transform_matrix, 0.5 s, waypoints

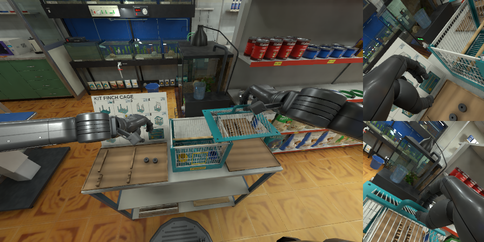R 440 -289 347, 47 0 -88, 88 0 47, 7, tips 15 34 125, 24 56 126, 6 57 125, -10 42 56, -22 42 51. L 420 116 233, 17 -9 -98, -87 46 -19, 34, tips 15 -22 124, 24 -71 125, 6 -71 125, -10 -41 66, -21 -39 60. Base. Head -5 43. Camera 73 -7 627, 73 -6 -68, -9 -100 0
right matrix: -0.004 0.883 0.469 0.440 1.000 0.004 0.001 -0.289 -0.002 0.469 -0.883 0.347; gripper: 0.007; thumb: 0.015 0.034 0.125; index: 0.024 0.056 0.126; middle: 0.006 0.057 0.125; ring: -0.010 0.042 0.056; little: -0.022 0.042 0.051
left matrix: -0.469 -0.868 0.165 0.420 -0.883 0.460 -0.092 0.116 0.004 -0.189 -0.982 0.233; gripper: 0.034; thumb: 0.015 -0.022 0.124; index: 0.024 -0.071 0.125; middle: 0.006 -0.071 0.125; ring: -0.010 -0.041 0.066; little: -0.021 -0.039 0.060
base: 0.000 0.000 0.000
head: -0.086 0.751

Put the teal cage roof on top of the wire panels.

right matrix: -0.028 0.889 0.457 0.446 1.000 0.024 0.013 -0.163 0.000 0.457 -0.889 0.345; gripper: 0.000; thumb: 0.018 0.047 0.121; index: 0.023 0.050 0.124; middle: 0.006 0.053 0.123; ring: -0.010 0.043 0.055; little: -0.021 0.041 0.052
left matrix: -0.495 -0.868 0.025 0.422 -0.869 0.495 -0.014 0.152 -0.001 -0.028 -1.000 0.113; gripper: 0.033; thumb: 0.015 -0.023 0.124; ring: -0.010 -0.041 0.065
base: 0.001 0.000 0.000
head: -0.085 0.749
